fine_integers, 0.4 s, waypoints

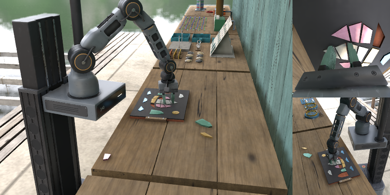R 382 279 853, 4 0 -100, -89 -45 -3, 33. Base. Camera 884 -1187 1506, -36 85 -38, 92 39 -2
38166,27869,85339,-26535,16438,-481,3300,0,0,0

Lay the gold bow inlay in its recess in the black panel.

49158,17311,87134,-28284,13462,-235,3300,-9,1,3
